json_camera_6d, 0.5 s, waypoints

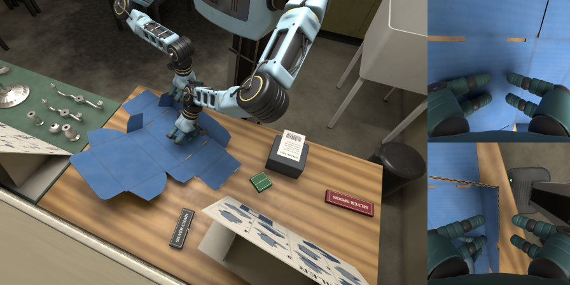R -109 -181 955, -1 55 84, 69 -60 40, 36, tips 18 -26 111, 19 26 110, -19 26 111, -19 -26 111. L -125 0 920, -30 72 62, -61 36 -71, 20, tips 19 18 109, 19 -18 108, -19 -18 109, -19 18 109. Base. Camera 776, 0 -54 -84
{"right": {"position": [-0.109, -0.181, 0.955], "rotation": [-0.720, -0.583, 0.375, 0.693, -0.600, 0.398], "gripper": 0.036, "thumb": [0.018, -0.026, 0.111], "index": [0.019, 0.026, 0.110], "middle": [-0.019, 0.026, 0.111], "ring": [-0.019, -0.026, 0.111]}, "left": {"position": [-0.125, 0.000, 0.920], "rotation": [0.734, 0.594, -0.330, -0.608, 0.357, -0.709], "gripper": 0.020, "thumb": [0.019, 0.018, 0.109], "index": [0.019, -0.018, 0.108], "middle": [-0.019, -0.018, 0.109], "ring": [-0.019, 0.018, 0.109]}, "base": [0.000, 0.000, 0.000]}

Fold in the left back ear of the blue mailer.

{"right": {"position": [-0.122, -0.149, 0.978], "rotation": [-0.720, -0.584, 0.375, 0.694, -0.601, 0.397], "gripper": 0.023, "thumb": [0.018, -0.019, 0.110], "index": [0.019, 0.019, 0.109], "middle": [-0.019, 0.019, 0.109], "ring": [-0.019, -0.019, 0.109]}, "left": {"position": [-0.123, 0.004, 0.926], "rotation": [0.736, 0.596, -0.321, -0.601, 0.355, -0.716], "gripper": 0.039, "thumb": [0.019, 0.018, 0.109], "index": [0.019, -0.041, 0.118], "middle": [-0.019, -0.019, 0.109], "ring": [-0.019, 0.019, 0.109]}, "base": [0.000, 0.000, 0.000]}
